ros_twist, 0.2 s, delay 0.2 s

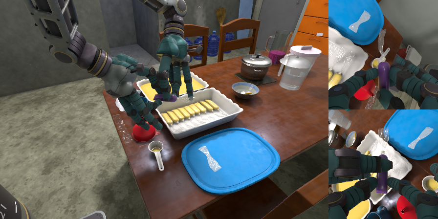R 686 205 234, 73 -3 -68, -54 -64 -55, 21, tips 0 -28 232, 37 124 233, 0 21 235, -37 124 233. L 733 184 238, -34 -53 -78, -68 -43 59, 22, tips 0 28 231, 37 -153 216, 0 -22 233, -37 -153 216. Camera 462 -353 619, 33 73 -60, 90 -43 -3

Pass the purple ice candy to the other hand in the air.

right_twist: {linear: {x: -0.004, y: 0.001, z: 0.003}, angular: {x: 0.00, y: 0.00, z: 0.00}}
right_gripper: {position: 0.021}
right_thumb: {thumb_x: 0.000, thumb_y: -0.035, thumb_z: 0.008}
right_index: {index_x: 0.000, index_y: 0.000, index_z: 0.000}
right_middle: {middle_x: 0.000, middle_y: 0.050, middle_z: 0.015}
right_ring: {ring_x: 0.000, ring_y: 0.000, ring_z: 0.000}
left_twist: {linear: {x: 0.000, y: 0.000, z: 0.000}, angular: {x: 0.00, y: 0.00, z: 0.00}}
left_gripper: {position: 0.007}
left_thumb: {thumb_x: 0.000, thumb_y: 0.000, thumb_z: 0.000}
left_index: {index_x: 0.000, index_y: 0.036, index_z: 0.021}
left_middle: {middle_x: 0.000, middle_y: 0.000, middle_z: 0.000}
left_ring: {ring_x: 0.000, ring_y: 0.037, ring_z: 0.021}
